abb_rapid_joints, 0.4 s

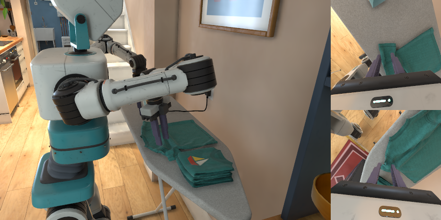R joints 106 20 -104 125 -93 77 -23, 344 -42 959, 19 0 -98, 78 61 15, 37. L joints 113 65 -115 137 86 -78 -39, 346 247 958, 14 1 -99, 93 -34 13, 37. Torso joints 388. Base. Camera 85 -860 1434, 29 88 -38, 95 -30 2
T_ROB_R: MoveAbsJ [106.1,20.2,-104.2,125.4,-93.2,76.9,-22.9], vmax, fine, tool0;
T_ROB_R: g_MoveTo 37.2;
T_ROB_L: MoveAbsJ [113.1,65.3,-114.8,137.4,85.7,-78.4,-38.8], vmax, fine, tool0;
T_ROB_L: g_MoveTo 36.9;
Set_torso [388.5];
Set_base [0.0,0.0,0.0];

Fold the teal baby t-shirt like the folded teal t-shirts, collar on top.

T_ROB_R: MoveAbsJ [108.6,20.8,-101.6,121.9,-86.2,78.0,-36.2], vmax, fine, tool0;
T_ROB_L: MoveAbsJ [117.7,64.7,-114.0,134.4,92.7,-81.0,-31.6], vmax, fine, tool0;
